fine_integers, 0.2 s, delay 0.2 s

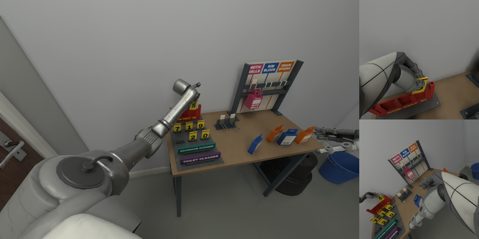R 662 -151 306, 2 86 -50, 99 -9 -10, 104, tips 9 -10 133, 25 112 135, 7 113 135, -11 113 131. L 839 440 167, 40 -31 -86, -68 -73 -5, 0, tips 17 -42 134, 25 -58 135, 6 -58 136, -11 -67 131. Base. Head 36 39. Camera 126 51 649, 63 46 -63, 59 -81 0
66156,-15074,30635,-16829,-14562,-8664,10370,876,-994,13308,2491,11222,13493,654,11266,13535,-1140,11306,13135,83864,43998,16680,26889,-10789,7559,3,1717,-4208,13385,2463,-5834,13510,609,-5829,13563,-1135,-6709,13143,0,0,0,6255,6733

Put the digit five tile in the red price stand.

66165,-15114,30624,-16829,-14570,-8672,10370,877,-993,13308,2491,11221,13493,655,11266,13535,-1140,11305,13136,83674,43894,16078,26413,-10581,8506,0,1864,-5807,12834,2291,-5060,13181,580,-5150,13251,-1097,-6657,13144,0,7,1,6253,6733
